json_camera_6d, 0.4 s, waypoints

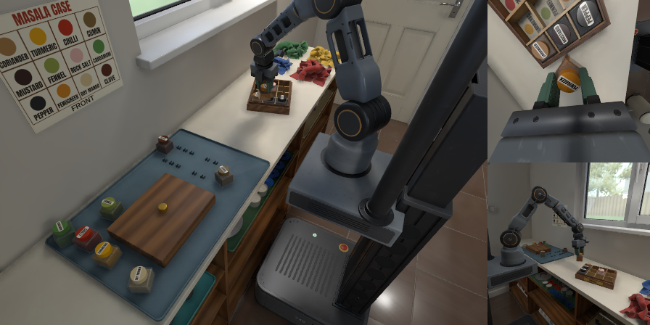R 87 -315 1145, 10 58 81, 84 38 -38, 35. Base. Camera 703, 2 -72 -69
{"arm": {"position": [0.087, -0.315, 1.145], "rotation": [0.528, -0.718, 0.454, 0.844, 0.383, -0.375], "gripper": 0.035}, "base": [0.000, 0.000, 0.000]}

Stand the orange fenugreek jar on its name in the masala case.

{"arm": {"position": [0.180, -0.375, 1.231], "rotation": [0.802, -0.536, 0.263, 0.575, 0.573, -0.583], "gripper": 0.026}, "base": [0.000, 0.000, 0.000]}
